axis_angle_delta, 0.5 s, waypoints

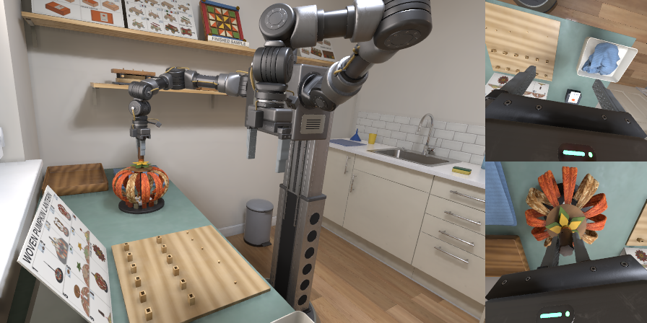R 555 -406 273, 0 0 -100, -26 97 0, 26. L 432 430 443, 0 0 -100, 0 100 0, 110. Base. Camera 795 934 598, -50 -83 -25, -86 50 7

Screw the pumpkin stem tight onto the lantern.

right position: 0.0 -0.1 0.0; rotation: 0.00 0.00 -1.00 54.3; gripper: 0.0
left position: 0.0 0.0 0.0; rotation: 0.03 -1.00 -0.07 0.1
base: 0.0 0.0 0.0
